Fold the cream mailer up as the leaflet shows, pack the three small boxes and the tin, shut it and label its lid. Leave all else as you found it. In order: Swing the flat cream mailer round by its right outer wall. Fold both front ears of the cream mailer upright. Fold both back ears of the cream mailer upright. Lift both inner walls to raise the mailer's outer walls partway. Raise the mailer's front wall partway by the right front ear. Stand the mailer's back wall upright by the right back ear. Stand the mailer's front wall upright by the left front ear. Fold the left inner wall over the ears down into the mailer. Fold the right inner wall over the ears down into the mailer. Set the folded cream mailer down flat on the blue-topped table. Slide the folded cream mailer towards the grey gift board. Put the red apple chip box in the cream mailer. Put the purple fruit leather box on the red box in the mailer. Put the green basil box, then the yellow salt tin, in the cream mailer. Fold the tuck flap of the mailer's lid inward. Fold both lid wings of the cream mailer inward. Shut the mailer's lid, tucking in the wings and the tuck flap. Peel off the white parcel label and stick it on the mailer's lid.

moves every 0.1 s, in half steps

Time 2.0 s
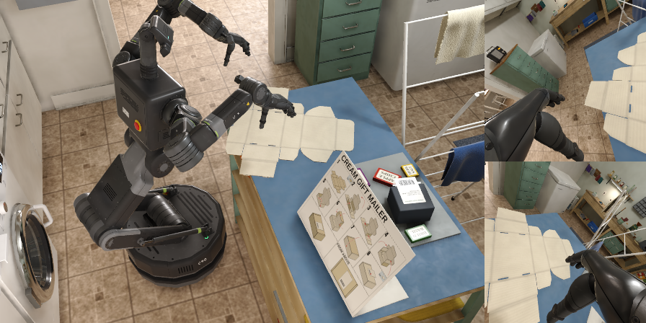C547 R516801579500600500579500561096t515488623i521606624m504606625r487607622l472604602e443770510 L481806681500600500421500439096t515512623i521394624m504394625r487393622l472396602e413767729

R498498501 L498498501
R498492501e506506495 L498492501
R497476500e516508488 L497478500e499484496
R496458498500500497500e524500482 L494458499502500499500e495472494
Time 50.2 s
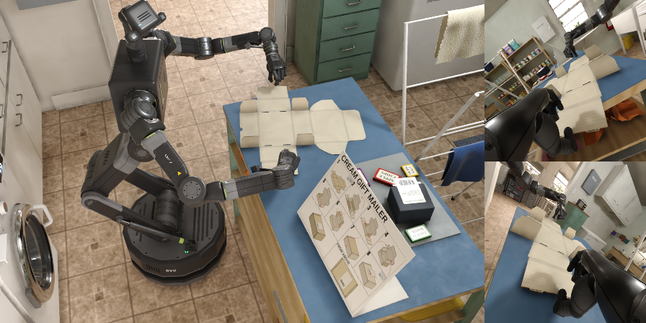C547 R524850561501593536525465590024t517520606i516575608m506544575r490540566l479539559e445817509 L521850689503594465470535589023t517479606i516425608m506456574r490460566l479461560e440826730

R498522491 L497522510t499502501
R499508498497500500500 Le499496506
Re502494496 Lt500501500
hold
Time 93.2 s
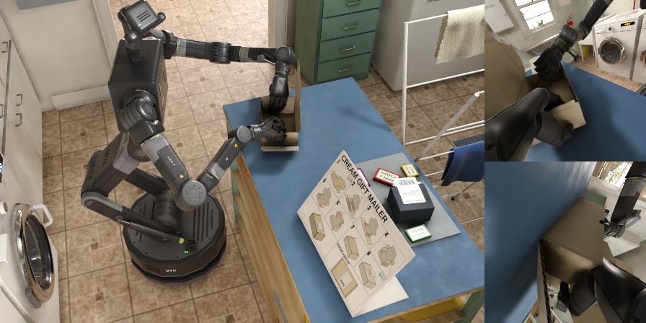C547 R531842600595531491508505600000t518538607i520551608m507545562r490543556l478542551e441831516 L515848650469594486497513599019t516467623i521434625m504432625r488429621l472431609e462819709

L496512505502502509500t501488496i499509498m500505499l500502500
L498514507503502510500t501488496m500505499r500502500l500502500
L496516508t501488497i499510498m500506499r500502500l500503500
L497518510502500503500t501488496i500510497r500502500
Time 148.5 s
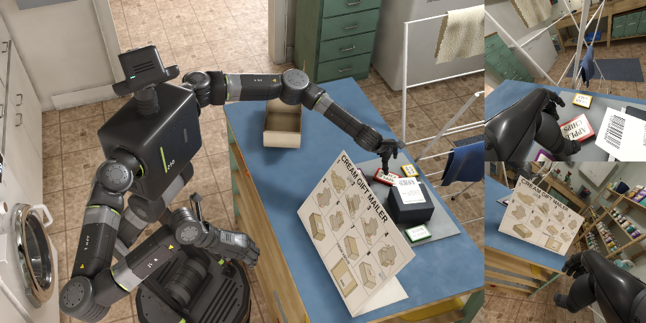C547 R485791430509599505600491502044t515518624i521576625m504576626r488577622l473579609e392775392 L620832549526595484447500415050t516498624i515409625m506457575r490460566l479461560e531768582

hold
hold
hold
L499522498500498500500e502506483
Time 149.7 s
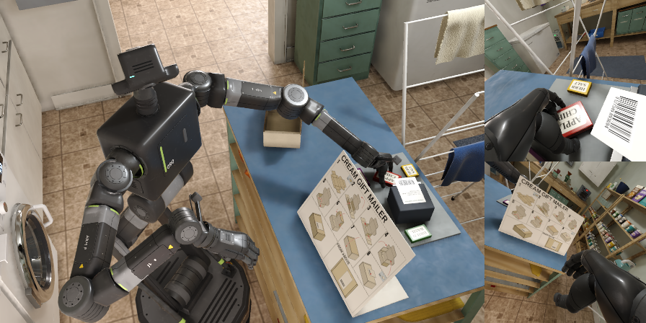C547 R485791430509599505600491502044t515518624i521576625m504576626r488577622l473579609e392775392 L619851549527595484450500413044t516495624i515415625m506457575r490460566l479461560e530778574

L498500501500498500500t499495500i500506500
Lt499495500i500506500
Lt499495500i500505500
Lt500495500i500505500
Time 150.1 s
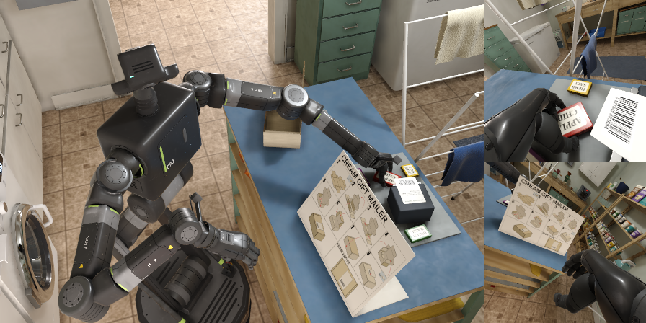C547 R485792430509599505600491502044t515518624i521576625m504576626r488577622l473579609e392775392 L619850549527595485451500413038t515491624i515420625m506457575r490460566l479461560e530778573

Lt500495500i500505500
Li500504500
Lt500488500i501512499m500500497r500499498l500499498
Lt501479498i502520497r500500497l500500497
L498500501t501477497i502521496m500500497r500500497
L500490503t501476497i502522496m500500497r500500497l501500497
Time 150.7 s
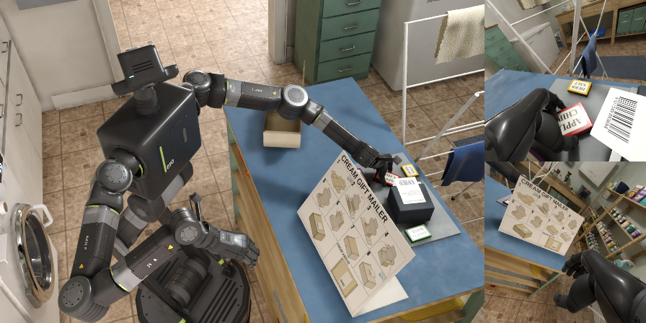C547 R485792430509599505600491502044t515518624i521576625m504576626r488577622l473579609e392775392 L619850549527595485451500413035t515489624i515422625m506456571r490460563l479461557e530778573

L498472504m500500497r500500497
L500434503m500500497r500500497l501499498
L498402501i502522495m500500497r500500497l500500498e507444535
L498378501e505434536
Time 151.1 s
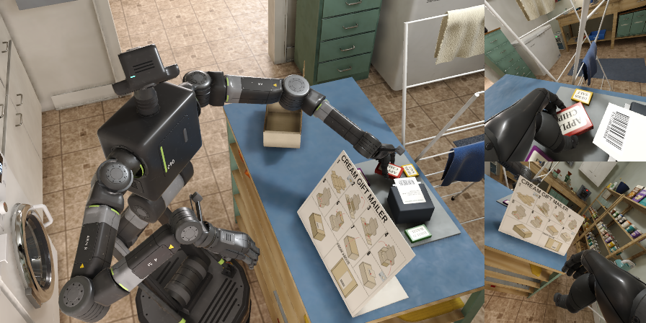C547 R485792430509599505600491502044t515518624i521576625m504576626r488577622l473579609e392775392 L620836549527595485451500413034t515489625i515422625m506456568r490460559l479460554e531771578

L496384501m500500497r500499497l500500498e504442528
L497420500
Lt501476496m500500497l500499498
hold
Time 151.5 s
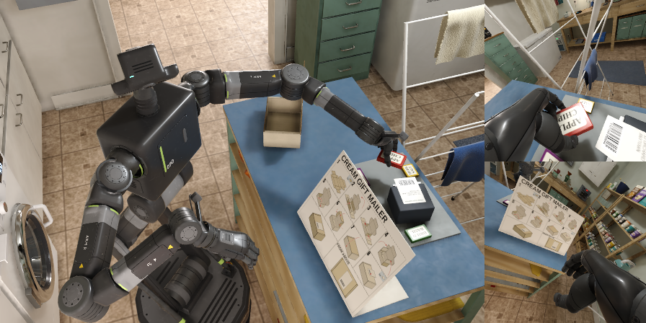C547 R485792430509599505600491502044t515518624i521576625m504576626r488577622l473579609e392775392 L619823549527595485451500413034t515489625i514423625m506456565r491459557l479460552e532763582

L500498500m500499498r499499499l500499499
hold
hold
Lr500498499l500499499
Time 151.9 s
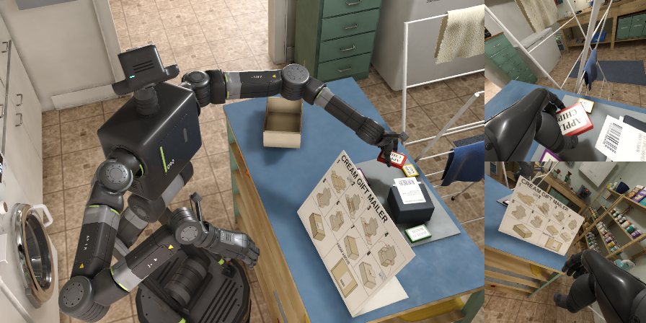C547 R485791430509599505600491502044t515518624i521576625m504576626r488577622l473579609e392775392 L619823549527595485451500413035t515489624i514422625m506455563r490458556l478459551e532763582

L497496502
hold
hold
hold
L466480506500518500500
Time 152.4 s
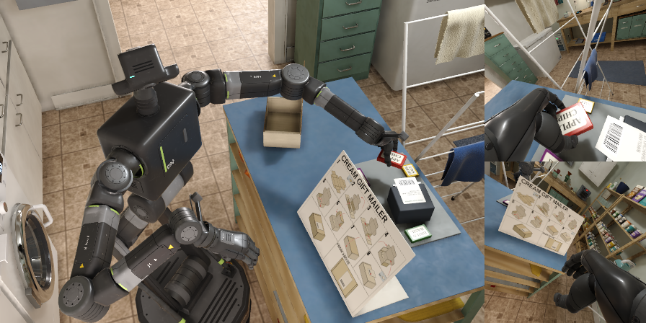C547 R485791430509599505600491502044t515518624i521576625m504576626r488577622l473579609e392775392 L619823549527595485451500413035t515489624i514422625m506455563r490457556l478458550e532763583

L432464510500534500500
L402460517500546500500
L387468517500554500500e443480632
L377474517500562500500e430484629
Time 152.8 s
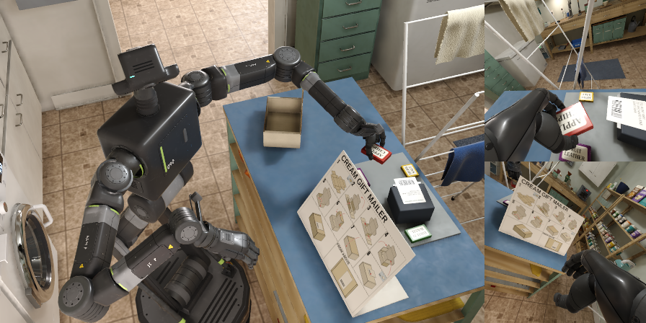C547 R485791430509599505600491502044t515518624i521576625m504576626r488577622l473579609e392775392 L602817552522595478428501431035t515489624i514422625m506455563r490457556l478458550e524759606

L368482516498566501500e420490622
L370476514498566501500e410496612
L373464515498564501500e406500600
L383440519498560501500e400498587
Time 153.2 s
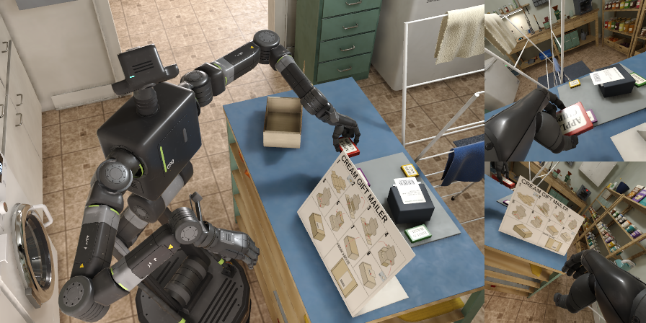C547 R485791430509599505600491502044t515518624i521576625m504576626r488577622l473579609e392775392 L576812555510595471405501469035t515489624i514422625m506455563r490457556l478458550e507757630

L392424527500556503500
L400418534501552502500
L402424537500552500500
L399442540498554501500e393522544
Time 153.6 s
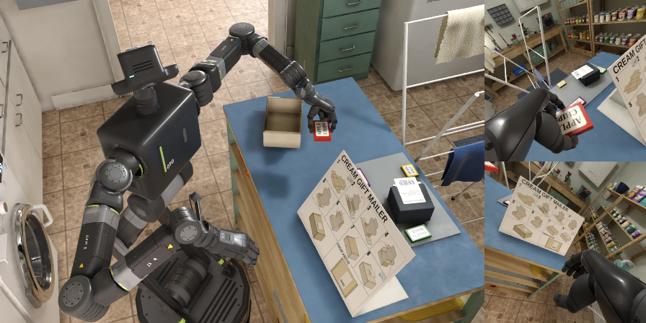C547 R485791431509599505600491502044t515518624i521576625m504576626r488577622l473579609e392775392 L554797562499595470400501506035t515489624i514422625m506455563r490457556l478458550e486758644

L393466542498556501500t500477497e390530537
L395494550498552501500e382534530
L407518566498544501500e375532521
L427544579500536503500e379532513
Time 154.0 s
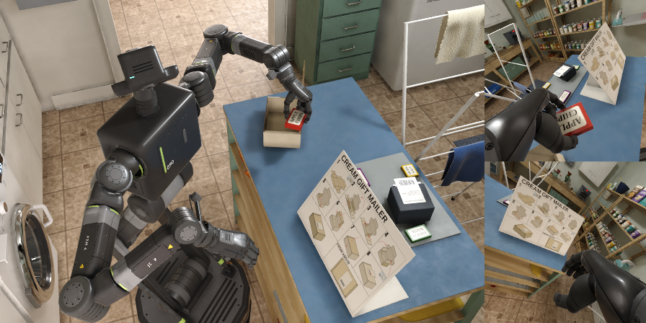C547 R485792431509599505600491502044t515518624i521576625m504576626r488577622l473579609e393775392 L534795573488595472408501540035t514489624i514422625m506455563r490457556l478458550e462765651

L447564586500526500500e390526501
L461588590501518502500e405528495
L471592588500514500500e424526490
L479586591501510502500e446524489
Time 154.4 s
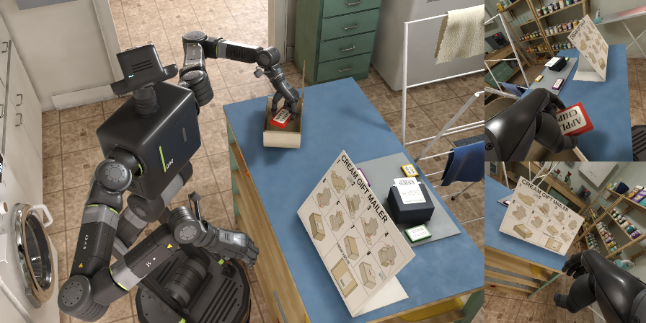C547 R485791431509599505600491502044t515518624i521576625m504576626r488577622l473579609e392775392 L525808590485595473414501552035t514489624i514422625m506455563r490457556l478458550e442770650

L491568600501508502500e463522491
L503548609500506500500e482518493
L513530611500504500500e500514497
L517536598503504500500e514516499
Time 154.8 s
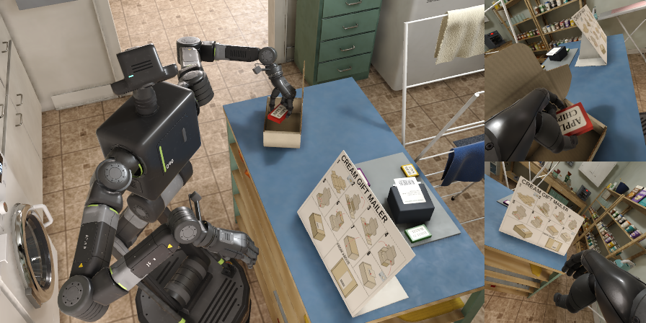C547 R485791431509599505600491502044t515518624i521576625m504576626r488577622l473579609e392775392 L524822614483595473417501556035t514489624i514423625m506455563r490457556l478458550e437775649

L515558572
L510586543
L505606519
L502604503
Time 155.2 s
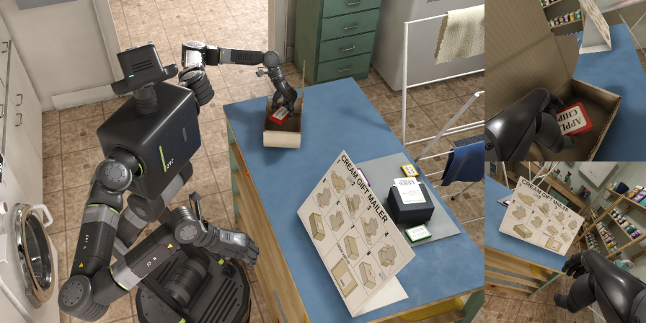C547 R485791431509599505600491502044t515518624i521576625m504576626r488577622l473579609e393775392 L526839625482595474418500557035t514489624i514423625m506455563r490457556l478458550e442780648

L502586499
L500556497t501488499i502511499
L500524497t501500500i500501500
Lt500501500i500499500
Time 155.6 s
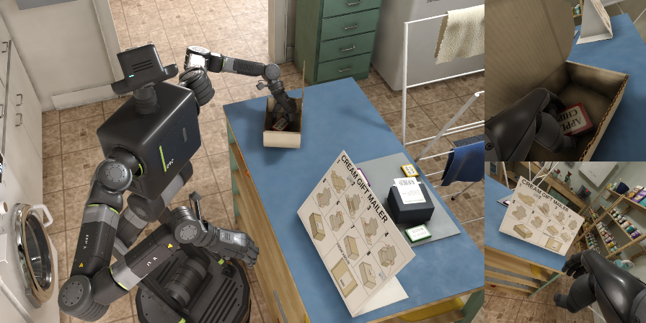C547 R485791431509599505600491502044t515518624i521576625m504576626r488577622l473579609e392775392 L526852625482595475418500558036t514489624i515422625m506455563r490457556l478458550e444784647

L500500497500500500500t499502500i499499500
Lt500502500i500499500
Lt500503500i500498500
Lt500509500i501490500m500501504r500502504l501502502
Lt500509500i501490500m500500506l501502505
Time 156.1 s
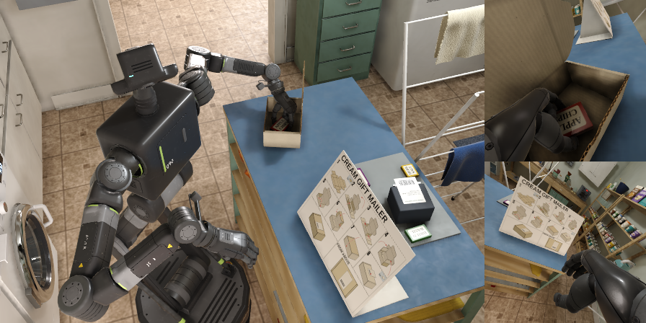C547 R485791431509599505600491502044t515518624i521576625m504576626r488577622l473579609e392775392 L526852625482595475418500558039t515491624i514419625m506455563r490457556l478458550e444784647

Lt500509500i500493500m500500506r500502507l500501504
Lt500506499i500499500m500500506r500500504l500501506
L500480497m500501505r500500504
L500444497t500501500m500501504r500501504l501501504
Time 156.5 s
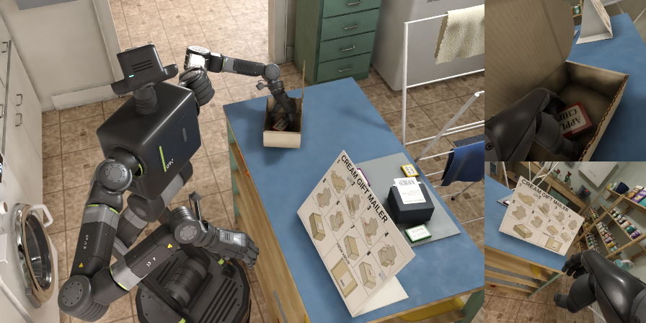C547 R485791431509599505600491502044t515518624i521576625m504576626r488577622l473579609e392775392 L526851625482595475418500558053t515501624i515410625m506456572r490459563l478461557e444783647

L502410499t500495501i500504500m500500502r500501503e482472506
L500390497t501485501i501512500m500500499r500501500l500499499e482470506
L500390497t500497500i501500500m500500501r500500501l500500501
L502398496t500492500i500505500m500500499r500500499l500500499
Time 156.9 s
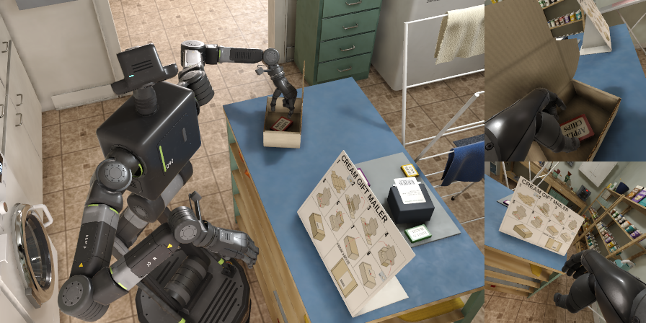C547 R485791431509599505600491502044t515518624i521576625m504576626r488577622l473579609e392775392 L526831625483595475418500557040t516492625i515418626m506457573r490460565l478461558e440777649

L503428498t500504500i500493500m500500501r500500501l500500501
L503464498t500502500
Li500494500
hold
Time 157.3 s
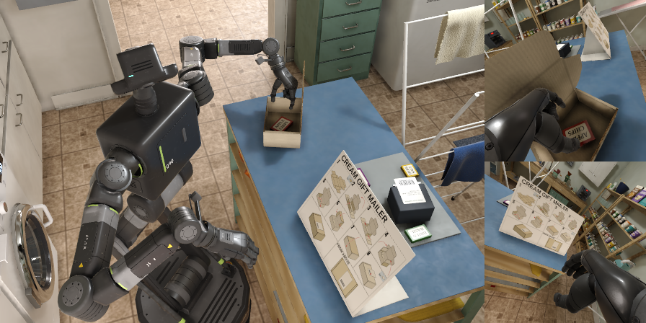C547 R485791431509599505600491502044t515518624i521576625m504576626r488577622l473579609e392775392 L526821625483595475418500557046t515495625i515412626m506457574r490460566l478461559e440774649

L500500497
L500496490t500499500i500502500
L496482455503498500500
L492466418506496501500t500491500i500509500m500500498r500500498l501500499
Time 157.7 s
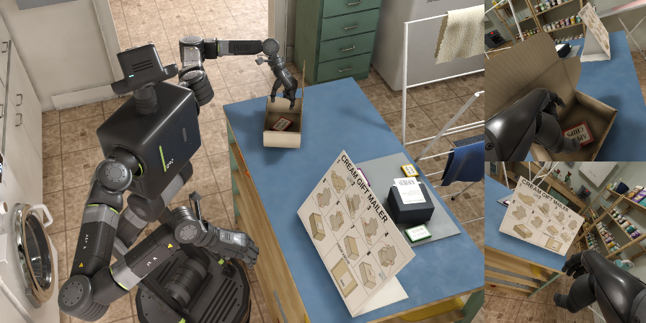C547 R485791431509599505600491502044t515518624i521576625m504576626r488577622l473579609e393775392 L526820622482595475418500557045t515495625i515412626m506457574r490460566l478461559e439773649

L487452389508498501500t500501500i500501500m500500501r500500501l501500500e492478503
L487444379507498500500t500492500i500508500m500500499r500500499l501500499e508478504
L494438381507498500500t500503500i500496500m500500501r500500501l500500501e528478506
L503434386507498500500e552476508
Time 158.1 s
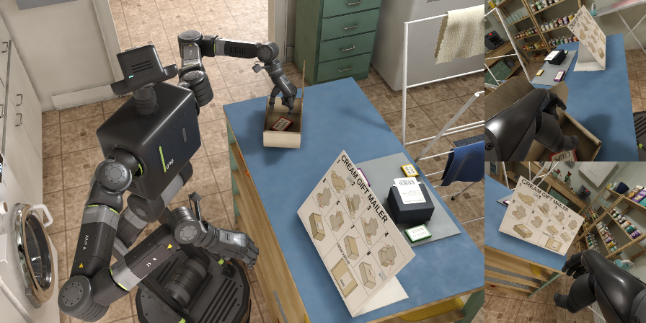C547 R485791431509599505600491502044t515518624i521576625m504576626r488577622l473579609e393775392 L523810599483597481417497556037t515490625i515418626m506457573r490460565l479461559e441768651

L527430406507494500500
L551428425507488500500
L580436443507480500500
L600450453509474498500
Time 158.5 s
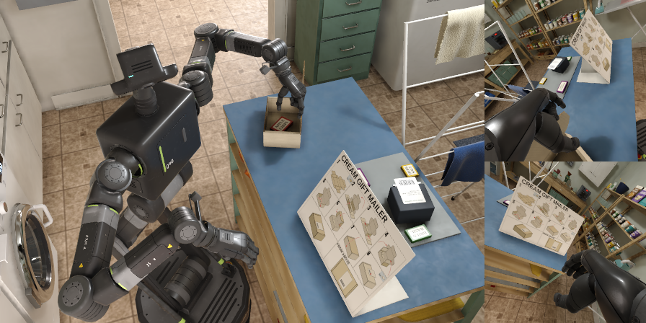C547 R485791431509599505600491502044t515518624i521576625m504576626r488577622l473579609e393775392 L530797584485598485414494550043t515493625i515413626m506457574r490460566l479461560e460762651

L609482462509468498500
L612512462509466495500
L606544461509466495500
L601564455509466495500
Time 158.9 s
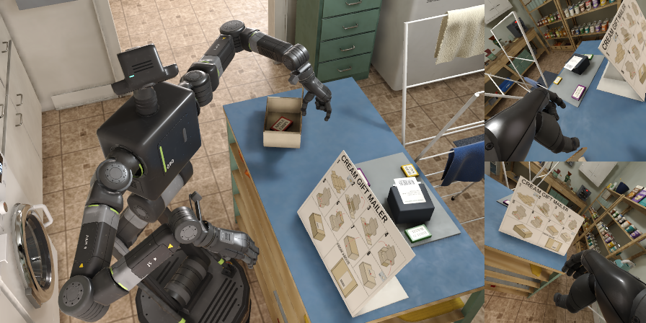C547 R485791431509599505600491502044t515518624i521576625m504576626r488577622l473579609e392775392 L555797575490599488404493527043t515493625i515413626m506457574r490460566l479461560e484757645

L591572445511466494500
L587570433511466494500
L588560425511464494500e614504415
L591550425512462493500e607504403
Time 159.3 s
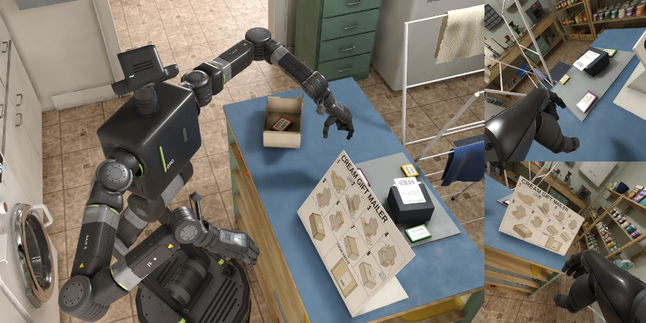C547 R485791431509599505600491502044t515518624i521576625m504576626r488577622l473579609e392775392 L574811562494600493400494503043t515493625i515413626m506457574r490460566l479461560e506758631

L591548435512462493500e595506397
L585556450511464494500
L570566469508470494500
L546572485506480495500
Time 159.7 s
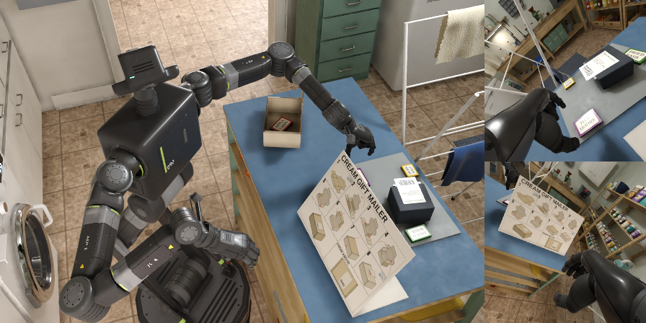C547 R485792430509599505600491502044t515518624i521576625m504576626r488577622l473579609e393775392 L591822550499600499402498478043t515493625i515413626m506457574r490460566l479461560e522761610

L523548497503490498500
hold
L499500506
hold
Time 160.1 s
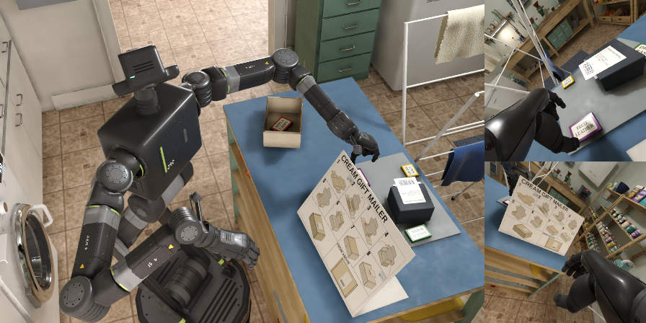C547 R485791430509599505600491502044t515518624i521576625m504576626r488577622l473579609e393775392 L595828549500600500403499474043t515493625i515413626m506457574r490460566l479461560e524764606

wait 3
L500498500
hold
hold
L498498501
hold
hold
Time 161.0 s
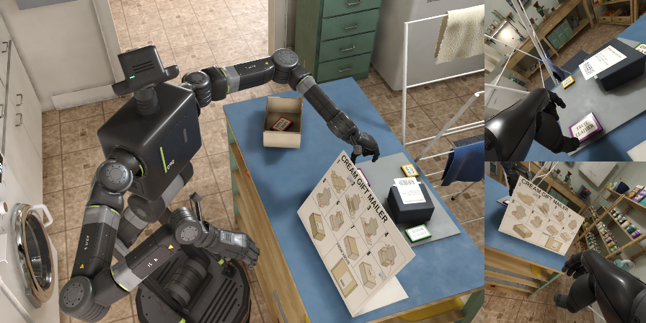C547 R485791430509599505600491502044t515518624i521576625m504576626r488577622l473579609e393775392 L595829549500600500403500474043t515493625i515413626m506457574r490460566l479461560e524764606

Le500492500
Le505476494
Le505468494
L497498500e507464490
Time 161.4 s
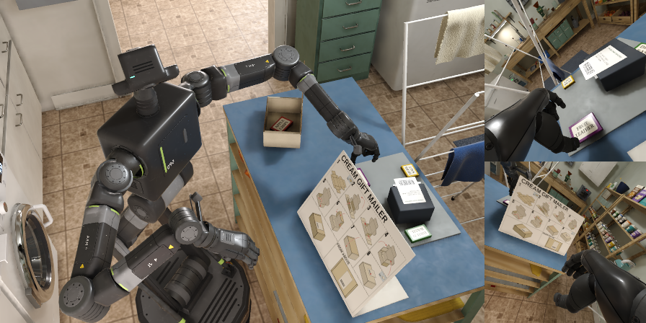C547 R485792430509599505600491502044t515518624i521576625m504576626r488577622l473579609e393775392 L595829549500600500403500474043t515493625i515413626m506457574r490460566l479461560e525760605

Le505464491
Re497498500 Le506462488
Le505466486
Le503468488
